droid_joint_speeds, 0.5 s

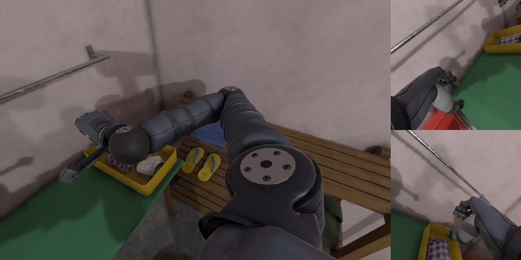R joints 66 59 -70 140 9 -90 81, 519 -217 1082, 57 -9 -82, 81 -13 57, 40, tips 15 19 124, 21 74 125, 4 74 126, -12 74 122, -27 76 109. L joints 83 61 -87 124 54 -47 48, 523 143 1023, 18 -18 -97, -85 46 -24, 39, tips 15 -20 124, 21 -74 125, 4 -74 125, -13 -75 122, -28 -76 109. Torso joints 710. Base. Head -58 42. Camera 94 -70 1428, 39 -63 -67, -85 -53 0

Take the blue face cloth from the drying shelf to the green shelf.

[0.00, 0.01, 0.00, 0.00, 0.00, 0.01, 0.00, 0.59, 0.000, 0.000, 0.000, 0.000, 0.000, 0.000, 0.000, 0.000, 0.000, 0.000, 0.000, 0.000, 0.000, 0.000, 0.000, 0.00, 0.00, 0.00, 0.00, 0.00, 0.00, 0.00, 0.59, 0.000, 0.000, 0.000, 0.000, 0.000, 0.000, 0.000, 0.000, 0.000, 0.000, 0.000, 0.000, 0.000, 0.000, 0.000, 0.000, 0.000, 0.000, -0.301, 0.00, 0.00]
